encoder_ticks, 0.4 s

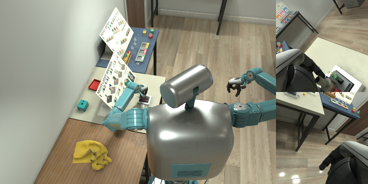R joints 76 84 -83 111 92 -56 -8, 390 -376 191, -21 -6 -98, 81 56 -21, 25, tips 15 19 124, 15 75 126, 6 43 74. L joints 29 34 -35 93 43 -59 0, 507 206 55, -1 -1 -100, -86 50 0, 22, tips 15 -21 124, 15 -72 126, 7 -44 74. Torso joints 415. Base. Camera -577 187 1419, 64 3 -77, -1 -100 -6
2908,3002,1100,3312,3092,1410,1956,25,15,19,124,15,75,126,6,43,74,2380,2438,1649,3101,2535,1377,2049,22,15,-21,124,15,-72,126,7,-44,74,415,0,0,2048

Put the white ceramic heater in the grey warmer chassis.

2908,3002,1100,3312,3092,1410,1957,24,15,19,124,15,74,125,6,43,74,2405,2457,1662,3158,2552,1312,2077,48,15,-1,124,15,-93,126,6,-44,75,415,0,0,2048
